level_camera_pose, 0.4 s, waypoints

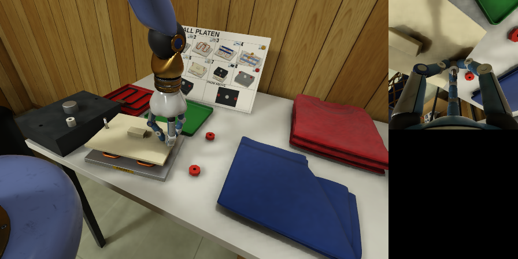R -47 343 416, 0 100 1, 97 0 -23, 15, tips 0 -15 146, 14 8 146, -13 7 146. Camera 416, 4 60 80, 100 -7 0
R488586354500600501597500477015t500500500i500500500m500500500

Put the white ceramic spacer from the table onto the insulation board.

R488586354500600500597500477022t500497500i503502500m497501500
